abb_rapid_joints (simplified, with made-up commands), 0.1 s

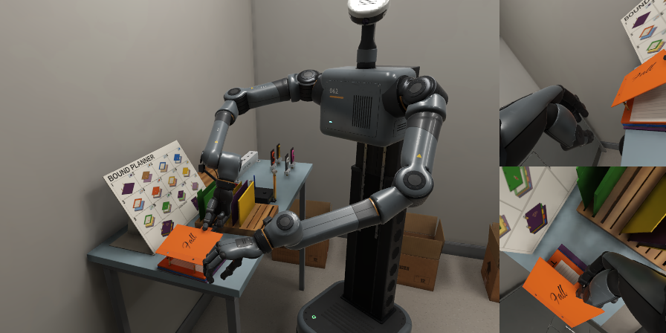R joints 64 57 -83 85 -113 42 23, 650 -147 96, 83 38 -41, -33 -27 -91, 0, tips 17 43 123, 24 55 124, 6 53 124, -14 43 56. L joints 38 26 -54 63 -10 -11 69, 734 39 78, 42 -28 -86, -81 32 -50, 26, tips 17 -26 124, 25 -68 125, 6 -68 125, -14 -68 121. Torso joints 756. Base. Camera 1095 661 639, -58 -74 -35, -77 63 -5
T_ROB_R: MoveAbsJ [64.3,56.7,-82.5,84.6,-113.4,41.9,23.3], v10, fine, tool0;
T_ROB_R: g_MoveTo 0.0;
T_ROB_R: Set_thumb [16.9,42.8,122.8];
T_ROB_R: Set_index [24.2,54.7,124.4];
T_ROB_R: Set_middle [5.6,53.3,124.0];
T_ROB_R: Set_ring [-13.6,43.1,56.2];
T_ROB_L: MoveAbsJ [38.4,25.6,-54.0,62.7,-10.3,-11.5,68.6], v10, fine, tool0;
T_ROB_L: g_MoveTo 25.8;
T_ROB_L: Set_thumb [16.7,-25.6,124.1];
T_ROB_L: Set_index [25.4,-67.8,124.9];
T_ROB_L: Set_middle [5.6,-68.0,124.5];
T_ROB_L: Set_ring [-14.5,-68.2,121.1];
Set_torso [756.4];
Set_base [0.0,0.0,0.0];

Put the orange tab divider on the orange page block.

T_ROB_R: MoveAbsJ [63.3,56.6,-82.6,84.9,-116.0,40.1,25.5], v40, fine, tool0;
T_ROB_R: Set_thumb [23.5,79.7,100.9];
T_ROB_R: Set_index [22.2,31.7,112.3];
T_ROB_R: Set_middle [5.6,34.2,112.2];
T_ROB_R: Set_ring [-13.5,43.2,56.3];
T_ROB_L: g_MoveTo 25.4;
T_ROB_L: Set_thumb [16.6,-25.6,124.1];
T_ROB_L: Set_index [25.2,-68.0,124.9];
T_ROB_L: Set_middle [5.6,-68.1,124.6];
T_ROB_L: Set_ring [-14.7,-68.4,121.1];
